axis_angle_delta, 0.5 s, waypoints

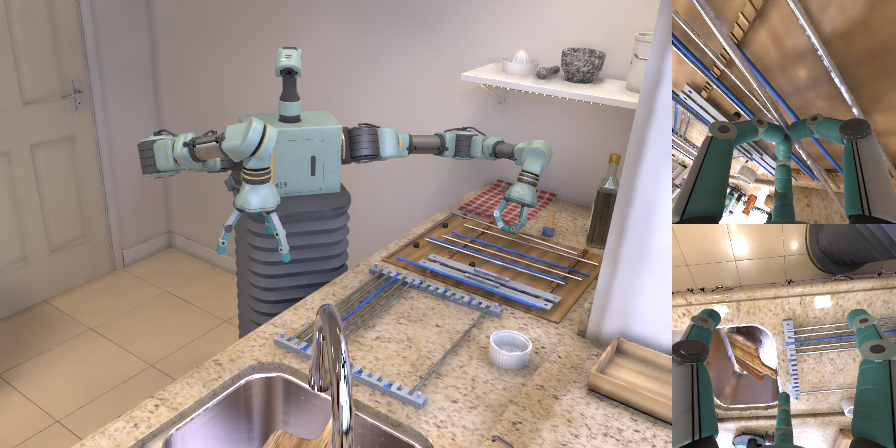R 548 -176 491, 0 0 -100, -5 100 0, 142, tips 0 -82 147, 71 41 147, -71 41 147. L 296 598 320, 23 -38 -90, -42 80 -44, 4, tips 0 15 132, 7 -5 132, -6 -4 132. Base. Camera 1805 -366 1128, -87 25 -42, 27 96 2

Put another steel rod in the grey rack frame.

right position: 0.0 0.0 0.0
left position: 11.3 -19.3 0.1; rotation: 0.22 -0.02 -0.97 32.2; gripper: 0.0; thumb: 0.0 -0.4 -0.2; index: -0.6 0.4 -0.4; middle: 0.5 0.4 -0.5
base: 0.0 0.0 0.0
